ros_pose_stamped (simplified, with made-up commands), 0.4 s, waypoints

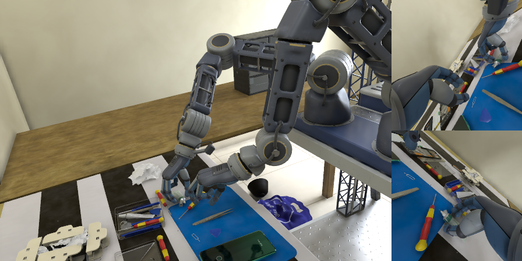R 733 -145 689, -1 26 -97, 100 8 1, 30, tips 13 18 105, 20 61 105, 5 61 105, -8 34 55. L 712 -1 763, 30 -15 -94, -86 38 -34, 24, tips 13 -21 105, 20 -57 105, 5 -57 105, -8 -34 56. Camera 916 557 1225, -31 -85 -42, -91 39 -11
right_pose: {position: {x: 0.7329, y: -0.1445, z: 0.6890}, orientation: {x: -0.671, y: -0.730, z: -0.092, w: 0.092}}
right_gripper: {position: 0.0304}
right_thumb: {thumb_x: 0.0130, thumb_y: 0.0180, thumb_z: 0.1049}
right_index: {index_x: 0.0202, index_y: 0.0608, index_z: 0.1053}
right_middle: {middle_x: 0.0054, middle_y: 0.0612, middle_z: 0.1049}
right_ring: {ring_x: -0.0083, ring_y: 0.0338, ring_z: 0.0551}
left_pose: {position: {x: 0.7119, y: -0.0013, z: 0.7628}, orientation: {x: -0.538, y: 0.825, z: -0.147, w: 0.088}}
left_gripper: {position: 0.0236}
left_thumb: {thumb_x: 0.0127, thumb_y: -0.0209, thumb_z: 0.1047}
left_index: {index_x: 0.0198, index_y: -0.0570, index_z: 0.1051}
left_middle: {middle_x: 0.0052, middle_y: -0.0572, middle_z: 0.1049}
left_ring: {ring_x: -0.0083, ring_y: -0.0339, ring_z: 0.0558}

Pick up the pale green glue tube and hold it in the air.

right_pose: {position: {x: 0.7306, y: -0.1439, z: 0.6795}, orientation: {x: -0.671, y: -0.730, z: -0.092, w: 0.092}}
right_gripper: {position: 0.0301}
right_thumb: {thumb_x: 0.0130, thumb_y: 0.0178, thumb_z: 0.1050}
right_index: {index_x: 0.0198, index_y: 0.0606, index_z: 0.1052}
right_ring: {ring_x: -0.0083, ring_y: 0.0338, ring_z: 0.0547}
left_pose: {position: {x: 0.7119, y: -0.0012, z: 0.7629}, orientation: {x: -0.538, y: 0.825, z: -0.147, w: 0.088}}
left_gripper: {position: 0.0239}
left_thumb: {thumb_x: 0.0128, thumb_y: -0.0207, thumb_z: 0.1040}
left_index: {index_x: 0.0198, index_y: -0.0571, index_z: 0.1051}
left_middle: {middle_x: 0.0052, middle_y: -0.0573, middle_z: 0.1050}
left_ring: {ring_x: -0.0083, ring_y: -0.0339, ring_z: 0.0562}
